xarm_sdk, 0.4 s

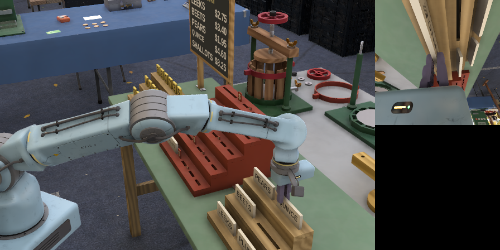R 392 -610 151, -1 0 -100, -76 65 0, 7. Base. Camera -555 -861 893, 77 42 -48, 47 -88 -3
arm.set_servo_cartesian([391.9, -609.7, 150.6, 179.8, -0.4, -130.4])
arm.set_gripper_position(81)
base.move(0.0, 0.0, 0.0)

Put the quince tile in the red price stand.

arm.set_servo_cartesian([391.6, -609.9, 154.9, 179.8, -0.4, -130.5])
arm.set_gripper_position(0)
base.move(-0.1, -0.1, 0.0)
